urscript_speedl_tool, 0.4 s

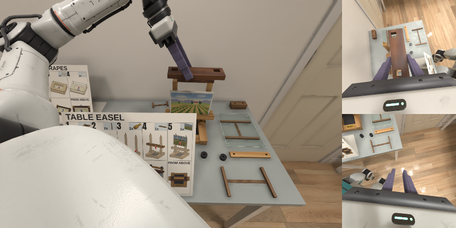R 364 232 -58, 13 94 32, 92 0 -39, 28. L 56 212 435, 50 87 -3, -6 0 -100, 55. Base. Head 46 43. Camera 556, 0 68 73, 100 0 0

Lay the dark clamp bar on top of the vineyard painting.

speedl(in_tool([0.000, 0.000, 0.000, 0.00, 0.00, 0.00]), a=5) # right
rq_move(200) # right
speedl(in_tool([0.000, -0.014, 0.003, 0.00, 0.00, 0.00]), a=5) # left
rq_move(164) # left
set_base([0.000, 0.000, 0.000])
set_head([0.00, 0.00])
